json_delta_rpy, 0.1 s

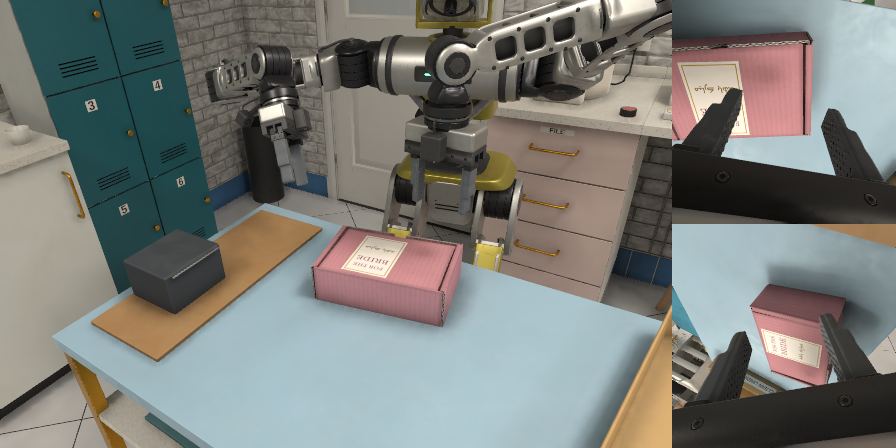R 443 -175 166, 41 35 -84, -86 -14 -49, 60. L 444 87 166, 5 -1 -100, 25 97 0, 70. Base. Camera 1130 250 534, -77 -39 -50, -42 91 -6

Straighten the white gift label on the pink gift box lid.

{"left": {"position": {"x": 0.1, "y": 18.9, "z": 9.8}, "rotation": {"roll": 0.2, "pitch": 0.4, "yaw": -3.2}, "grip": 0.73}}
